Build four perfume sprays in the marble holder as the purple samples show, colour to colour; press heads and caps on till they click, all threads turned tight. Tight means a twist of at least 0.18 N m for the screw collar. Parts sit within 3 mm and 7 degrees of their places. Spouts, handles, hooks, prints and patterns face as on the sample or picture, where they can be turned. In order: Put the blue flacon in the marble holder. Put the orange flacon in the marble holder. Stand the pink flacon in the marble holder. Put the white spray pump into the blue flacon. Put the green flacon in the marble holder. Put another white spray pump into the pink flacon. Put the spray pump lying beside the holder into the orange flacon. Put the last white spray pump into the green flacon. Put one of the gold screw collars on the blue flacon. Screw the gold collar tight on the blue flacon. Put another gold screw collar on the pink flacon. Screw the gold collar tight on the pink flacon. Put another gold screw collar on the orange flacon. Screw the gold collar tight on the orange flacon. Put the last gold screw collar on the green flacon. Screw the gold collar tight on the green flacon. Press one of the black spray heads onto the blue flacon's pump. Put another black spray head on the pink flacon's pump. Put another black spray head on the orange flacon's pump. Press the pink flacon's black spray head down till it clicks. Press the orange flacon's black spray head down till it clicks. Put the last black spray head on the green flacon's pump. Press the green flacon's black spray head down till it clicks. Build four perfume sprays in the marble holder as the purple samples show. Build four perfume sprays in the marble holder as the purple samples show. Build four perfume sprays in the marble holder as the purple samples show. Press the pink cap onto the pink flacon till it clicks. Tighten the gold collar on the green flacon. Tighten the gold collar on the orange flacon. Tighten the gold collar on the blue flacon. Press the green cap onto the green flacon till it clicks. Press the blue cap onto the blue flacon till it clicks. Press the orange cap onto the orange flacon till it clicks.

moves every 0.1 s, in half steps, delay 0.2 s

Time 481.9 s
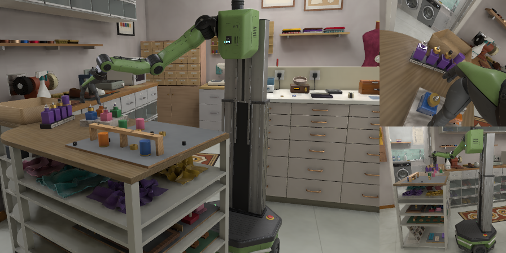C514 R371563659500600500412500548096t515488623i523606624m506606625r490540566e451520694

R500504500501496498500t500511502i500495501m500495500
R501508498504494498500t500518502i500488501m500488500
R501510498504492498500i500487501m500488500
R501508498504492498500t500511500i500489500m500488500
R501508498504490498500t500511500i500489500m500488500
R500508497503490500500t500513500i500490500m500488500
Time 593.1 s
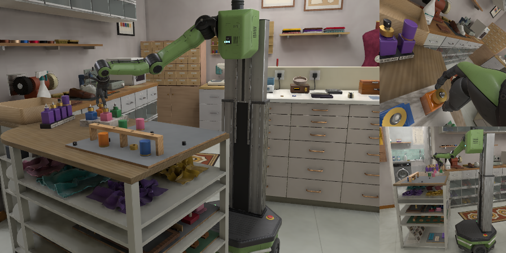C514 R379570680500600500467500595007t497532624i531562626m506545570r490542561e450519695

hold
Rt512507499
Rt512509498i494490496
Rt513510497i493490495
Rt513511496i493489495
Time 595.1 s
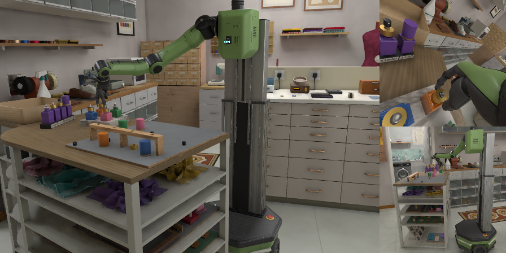C514 R379571680500600500467500595004t498533624i531560625m506545570r490542561e450519695

Ri493490496
Rt512507498i493490496
Rt512509498i493489496
Rt512511497i493489496
Rt512512496i494488495
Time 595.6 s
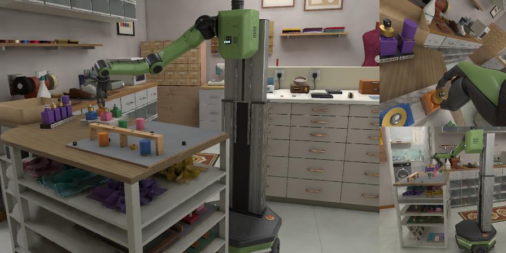C514 R379571680500600500467500595007t503531624i527562626m506545570r490542561e450519695

Rt512513496i495488496
Ri497487496
Ri498487496
Rt501497500i498503500
Rt500495499i499506500
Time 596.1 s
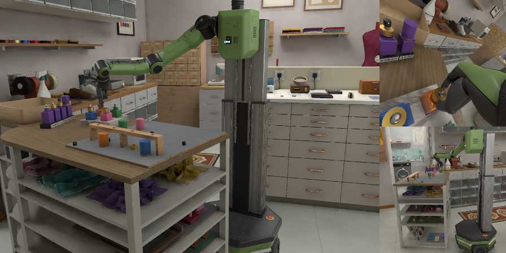C514 R379571680500600500467500595012t514528624i517565626m506545570r490542561e450519695

R500500500t498495499i502505500
Rt492498500i507502500
Rt486503500i512497500
Rt485508500i514493500
Rt490509500i510492500
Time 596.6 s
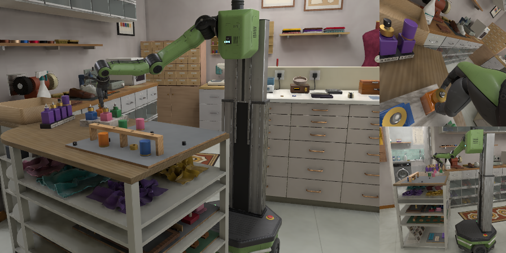C514 R379571680500600500467500595020t512523624i518570626m506545570r490542561e450519695

Rt499510500i502491499
Rt507512499i494488497
Rt511513498i492486496
Rt512508500i494489497
Rt512507499i494489496
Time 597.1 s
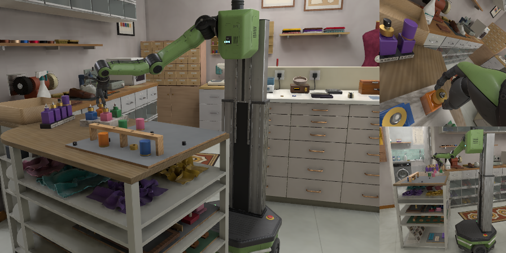C514 R379571680500600500467500595003t499534624i530560626m506545570r490542561e450519695

Ri493489496
Rt512508497i493489495
Rt512509497i493489495
Rt513511496i493489495
Rt512512496i494488496
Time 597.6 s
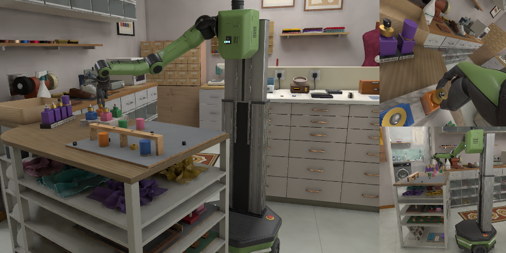C514 R379571680500600500467500595008t504531624i526562626m506545570r490542561e450519695

Rt510514496i495488496
Rt508514496
Rt502499500i498502500
Rt500496499i499505500
R500500500t499495499i500505500
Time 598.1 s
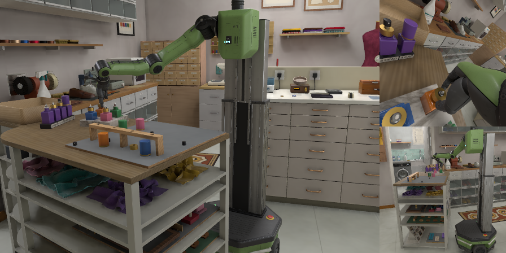C514 R379571680500600500467500594012t515528624i516565626m506545570r490542561e450519695

Rt495497500i504503500
Rt489501500i511499500
Rt485506500i515494500
Rt486508500i512492500
Rt495509500i504492499
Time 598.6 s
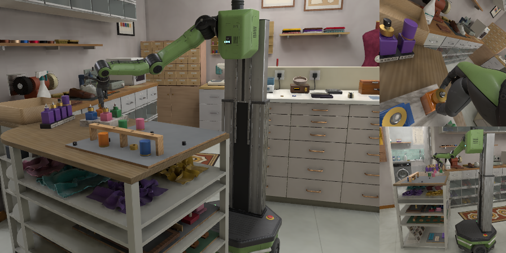C514 R379571680500600500467500595019t509523624i521570626m506545570r490542561e450519695

Rt505512499i497489498
Rt511514499i493487497
Rt512508499i493489497
hold
Rt512507499i494490496
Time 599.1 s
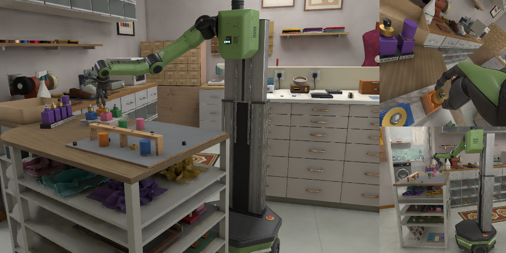C514 R379571680500600500467500595003t500534624i530559626m506545570r490542561e450519695

Rt511509498i493490496
Rt512510497
Rt513511496i493489495
Rt513512496i494489495
Ri494488496
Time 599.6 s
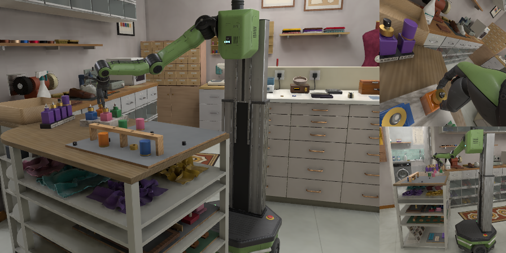C514 R379571680500600500467500595009t504530624i525562626m506545570r490542561e450519695

Rt509514496
Rt503500500i497501500
Rt501497500i499503500
Rt500495500i500505500
R500500500t497496500i502503500
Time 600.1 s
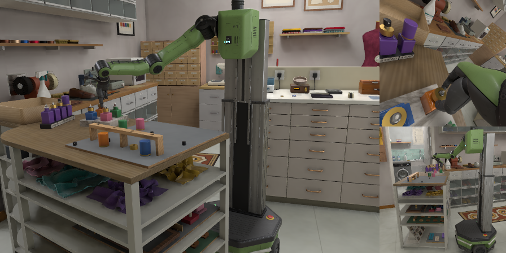C514 R379571680500600500467500594013t515527624i516566626m506545570r490542561e450519695

Rt491499500i508501500
Rt486504500i513496500
Rt485508500i514493500
Rt492509499i508492499
Rt501511499i500490498
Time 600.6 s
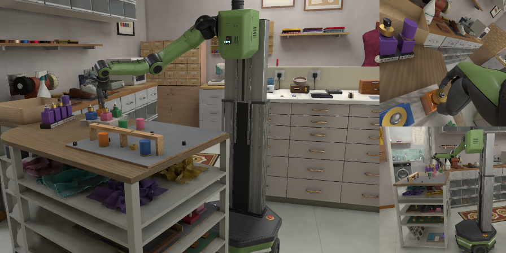C514 R379571680500600500467500595018t506524624i524569626m506545570r490542561e450519695

Rt509513499i494487497
Rt510513498i492486496
Rt511508499i493490497
Rt511507499
Rt512507499i493490496
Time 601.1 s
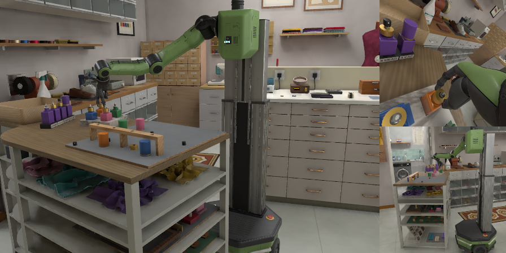C514 R379571680500600500467500595003t500535624i530559626m506545570r490542561e450519695

Rt512509498i493490496
R501502498t513510497i493489496
Rt512511496i494489496
Rt512512496i495489496
Rt511513496i496489496
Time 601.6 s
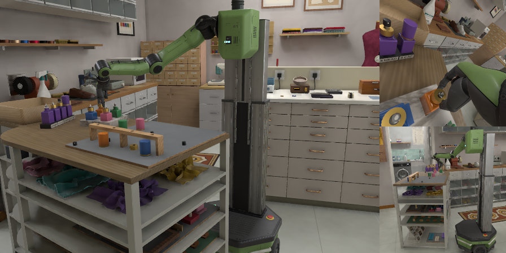C514 R379571680500600500467500595008t505531624i523562626m506545570r490542561e450519695

Rt509513496
Rt503496500i498504500
Rt501493500i499507500
Rt500493500i501507500
Rt494497500i506504500
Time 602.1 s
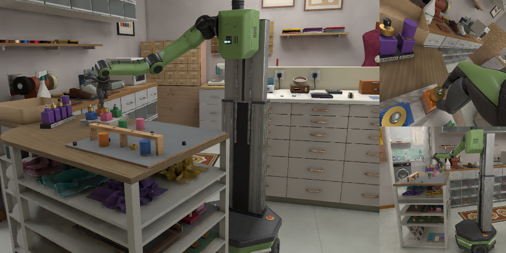C514 R379571680500600500467500594010t514529623i515564625m506545570r490542561e450519695

Rt488502500i512498500
Rt485507500i515493500
Rt489508500i511492500
Rt497509500i503491499
Rt506512500i495489498
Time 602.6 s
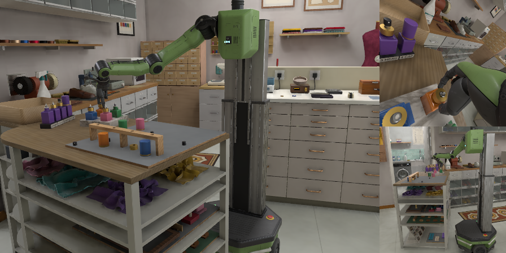C514 R379571680500600500467500595015t502526624i528567626m506545570r490542561e450519695

Rt510513499i492486497
Rt512508499i494490497
Ri494490496
Rt511507499i493490496
Rt511508498i493490496
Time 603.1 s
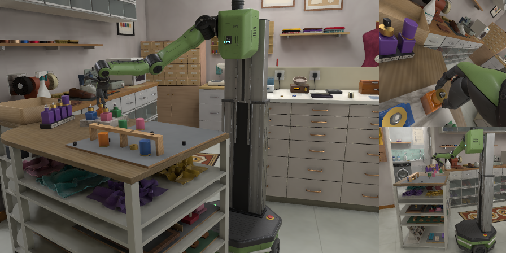C514 R379571680500600500467500595003t501535624i530560626m506545570r490542561e450519695

Rt512509497i493489496
Rt512510496i493489495
Rt512512496i494489496
Rt511513496i495488496
Rt509514496
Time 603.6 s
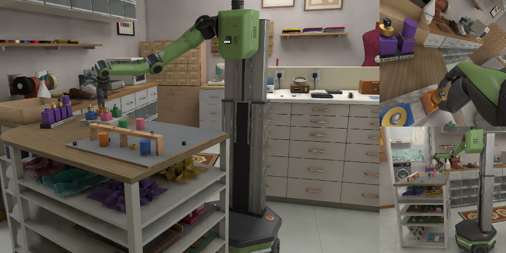C514 R379571680500600500467500595010t507529624i522563626m506545570r490542561e450519695

Rt503499500i497502500
Rt501496500i499504500
Rt500495500i500505500
Rt496497500i503503500
Rt490500500i510500500
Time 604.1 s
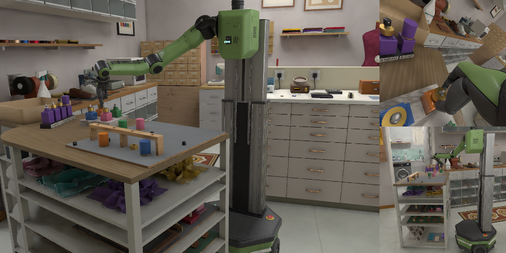C514 R379571680500600500467500594015t514526624i515567626m506545570r490542561e450519695

Rt485505500i514495500
Rt486508500i513493500
Rt493509499i506492499
Rt503511499i498490498
Rt510513499i493487497
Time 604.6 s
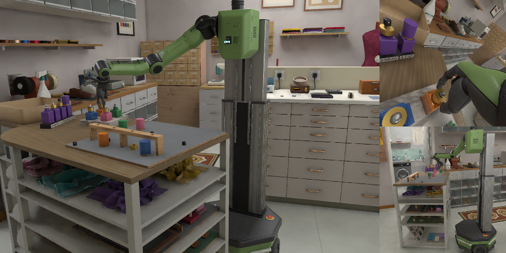C514 R379571680500600500467500595013t499527624i530565626m506545570r490542561e450519695

Rt511512498i493487496
Rt511507500i494490497
Rt512507499i494490496
Rt512507498i493490496
Rt512508497i493490495
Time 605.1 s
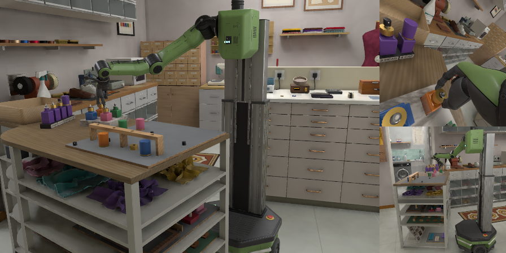C514 R379571680500600500467500595003t501535624i529560626m506545570r490542561e450519695

Rt512510497i493489496
Rt512511496i494489496
Rt511513496i495488496
Rt510514496
Ri498488496
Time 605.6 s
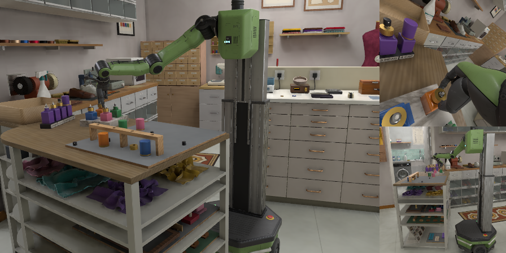C514 R379571680500600500467500594011t509529624i521564626m506545570r490542561e450519695

Rt501497499i498504500
Rt500495499i499506500
R500502500t498495500i502505500
Rt492498500i507502500
Rt486503500i512497500
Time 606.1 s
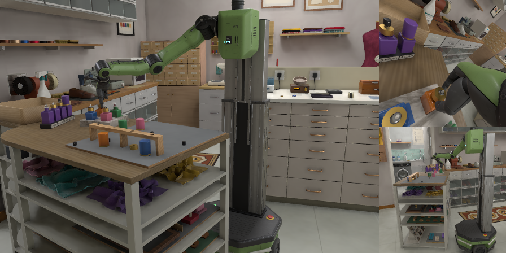C514 R379571680500600500467500594016t515525623i515568626m506545570r490542561e450519695

Rt485508500i514493500
Rt490509500i509492500
Rt499510500i502491499
Rt507512499i495488497
Rt511513498i493486496
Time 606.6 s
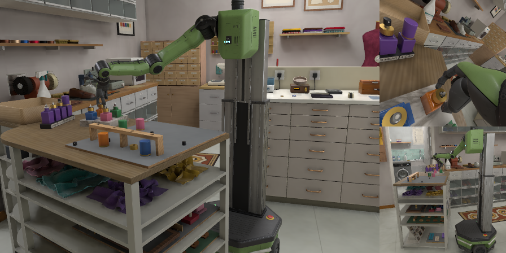C514 R379571680500600500467501595010t498529624i531564626m506545570r490542561e450519695

Rt512508499i494490497
Ri493490497
Rt512506499
Ri493490496
Rt512509497i493489495
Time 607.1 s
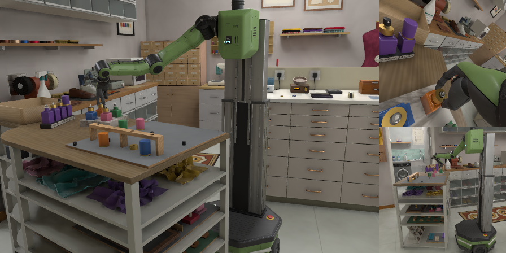C514 R379571680500600500467500595004t502534624i529560626m506545570r490542561e450519695

Rt512510496i493489495
Rt512512496i494489496
Rt511513496i495488496
Rt509514496
Rt503498500i498502500
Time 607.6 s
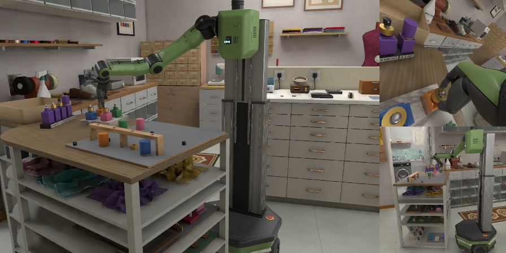C514 R379571680500600500467500594011t510528624i519564626m506545570r490542561e450519695

Rt501495500i500506500
Rt499495500
Rt495497500i504503500
Rt489502500i511499500
Rt485506500i514495500
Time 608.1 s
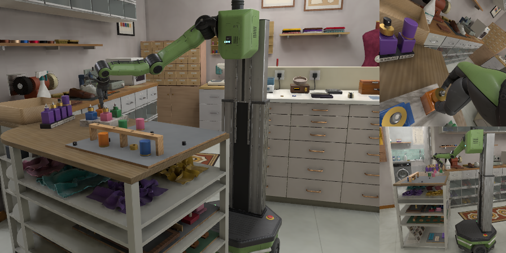C514 R379571680500600500467500595018t514524624i515569626m506545570r490542561e450519695

Rt487508500i513493500
Rt495509499i505492499
Rt505511499i497489498
Rt510513499i492486497
Rt512508499i493489497
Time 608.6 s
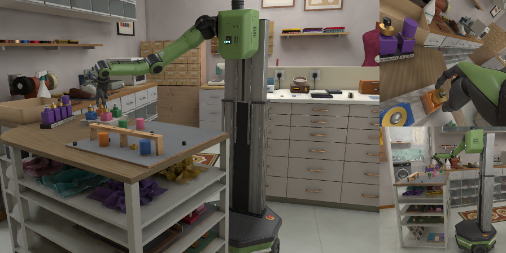C514 R379571680500600500467501595008t497531624i532563626m506545570r490542561e450519695

Ri494490497
Rt511507499i494490496
Rt511508498i494490496
Rt511509497i493490495
Rt512510497i493490496
